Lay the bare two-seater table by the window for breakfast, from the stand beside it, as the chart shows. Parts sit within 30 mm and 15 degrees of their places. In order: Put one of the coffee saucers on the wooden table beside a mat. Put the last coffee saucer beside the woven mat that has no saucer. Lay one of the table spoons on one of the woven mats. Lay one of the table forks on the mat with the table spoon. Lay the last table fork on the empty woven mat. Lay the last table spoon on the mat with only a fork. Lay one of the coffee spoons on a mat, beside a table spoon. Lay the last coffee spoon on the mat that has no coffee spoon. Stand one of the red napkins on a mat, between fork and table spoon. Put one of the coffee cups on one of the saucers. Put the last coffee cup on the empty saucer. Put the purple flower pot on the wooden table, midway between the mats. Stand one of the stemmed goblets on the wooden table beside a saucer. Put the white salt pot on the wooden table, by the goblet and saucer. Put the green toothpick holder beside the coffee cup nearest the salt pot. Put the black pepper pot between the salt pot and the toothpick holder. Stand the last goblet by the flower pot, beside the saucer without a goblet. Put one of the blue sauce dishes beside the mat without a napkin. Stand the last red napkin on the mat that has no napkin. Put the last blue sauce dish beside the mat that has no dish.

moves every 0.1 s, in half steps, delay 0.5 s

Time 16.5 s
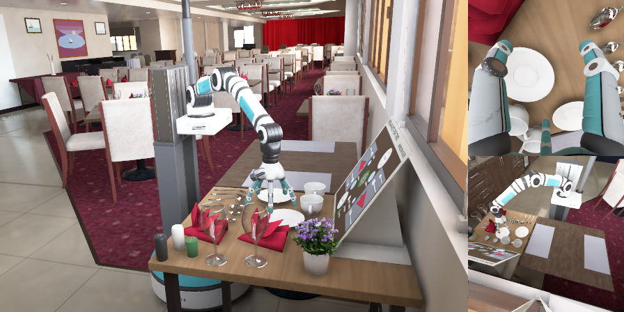C517 R530641572500600500514500599158t500410646i586472647m553573647r447573647l414472647e490538656

R519486508500534500500
R521488506500526500500
R522492508500518500500
R513496506500510500500
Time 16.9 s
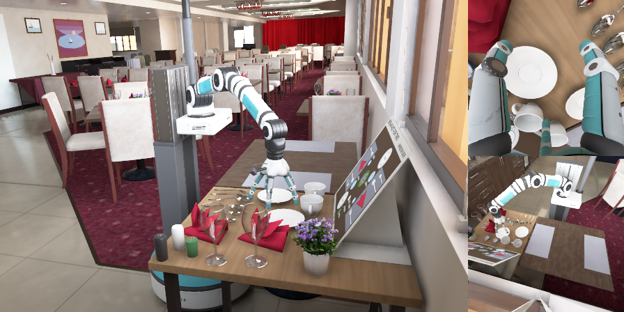C517 R535637572500600501542500591158t500410646i586472647m553573647r447573647l415472647e492538657

hold
R499496502
hold
B500499500
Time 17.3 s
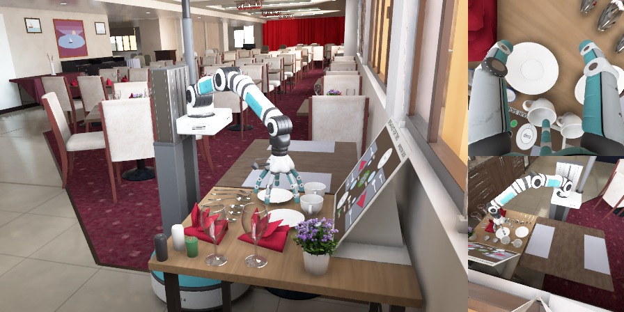C517 R539635573500600501560500580158t500410646i586472647m553573647r447573647l415472647e494538658

B502491500
B505480500
B507473500
B507476500
